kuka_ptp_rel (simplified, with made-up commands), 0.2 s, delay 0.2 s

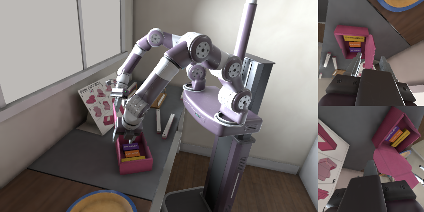R joints 18 31 36 81 60 42 75, 520 -205 980, 28 51 -81, -64 73 23, 0. L joints 8 32 20 90 45 41 43, 525 150 1026, 18 -44 -88, 98 0 20, 56. Torso joints 784. Base. Camera 605 859 1529, -27 -86 -44, -96 27 7

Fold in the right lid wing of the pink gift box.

R: PTP_REL {A1 0.00, A2 0.05, A3 -0.04, A4 -0.05, A5 -0.04, A6 0.02, A7 0.06}
L: PTP_REL {A1 -1.09, A2 2.22, A3 1.23, A4 -1.66, A5 4.00, A6 -0.22, A7 -3.05}
